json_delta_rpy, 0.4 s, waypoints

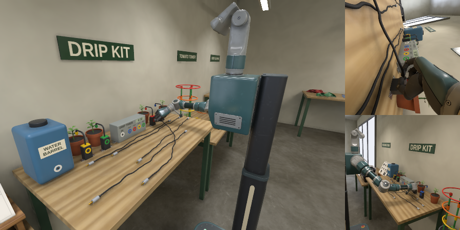R 660 -284 43, 65 23 -73, -8 97 24, 0, tips 22 38 105, 23 55 104, 7 44 64, -10 41 57, -22 41 52. Base. Camera -90 726 513, 48 -82 -31, -86 -51 2

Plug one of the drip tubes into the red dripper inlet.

{"arm": {"position": {"x": 12.0, "y": -4.0, "z": 4.4}, "rotation": {"roll": -12.3, "pitch": -2.1, "yaw": -0.4}, "thumb": {"thumb_x": -2.5, "thumb_y": 10.9, "thumb_z": -6.0}, "index": {"index_x": -1.5, "index_y": -8.9, "index_z": -2.2}, "middle": {"middle_x": 0.0, "middle_y": 2.0, "middle_z": -1.0}, "ring": {"ring_x": -0.6, "ring_y": 1.6, "ring_z": -1.4}, "little": {"little_x": 0.4, "little_y": -0.1, "little_z": 0.4}}, "base": {"forward": 0.9, "left": -0.2, "turn_left": 0.1}}
